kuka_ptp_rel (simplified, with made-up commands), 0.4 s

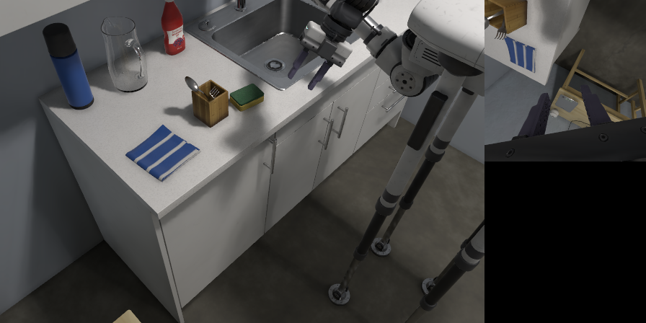R joints 0 108 -45 125 -76 100 7, 375 353 272, 17 48 -86, -76 -49 -43, 46. Torso joints 602. Camera -77 1026 909, 44 -47 -77, -71 -71 2

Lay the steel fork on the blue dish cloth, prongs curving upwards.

PTP_REL {A1 8.48, A2 -7.19, A3 -5.56, A4 2.01, A5 -12.87, A6 -5.91, A7 -1.89}
